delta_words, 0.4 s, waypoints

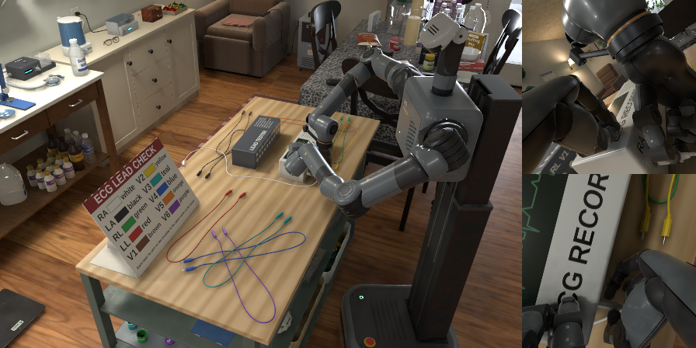R 201 1098 1570, -50 72 -48, 54 69 48, 2, tips 11 33 106, 25 58 110, 6 45 64, -14 43 57. L 155 1031 1594, 5 83 56, -4 56 -83, 0, tips 16 -47 121, 24 -54 126, 6 -52 125, -13 -48 121. Base. Camera 1129, 0 57 82, 100 0 0

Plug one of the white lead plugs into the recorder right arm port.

R left 2 down 1 tipaway 1 cw 2 tipleft 3 open 8t505496500i500507499m500499510r500497509 L left 1 down 14 away 1 tipnear 1t501501501i499509497m500505498r500500500 B500500500
